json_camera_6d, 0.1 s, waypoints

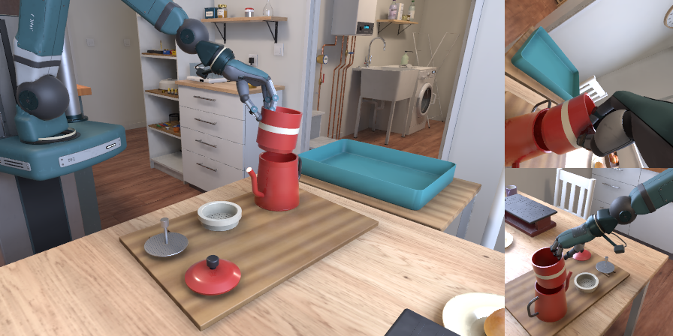R 23 -127 819, 26 97 3, 95 -26 17, 0, tips 15 39 124, 22 53 125, 5 56 126. Camera 1162, 2 -94 -35
{"arm": {"position": [0.023, -0.127, 0.819], "rotation": [-0.172, 0.016, 0.985, 0.950, -0.261, 0.170], "gripper": 0.000, "thumb": [0.015, 0.039, 0.124], "index": [0.022, 0.053, 0.125], "middle": [0.005, 0.056, 0.126]}}

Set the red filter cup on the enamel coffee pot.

{"arm": {"position": [0.023, -0.127, 0.826], "rotation": [-0.173, 0.013, 0.985, 0.949, -0.265, 0.170], "gripper": 0.000, "thumb": [0.018, 0.057, 0.117], "index": [0.020, 0.043, 0.120], "middle": [0.005, 0.048, 0.122]}}
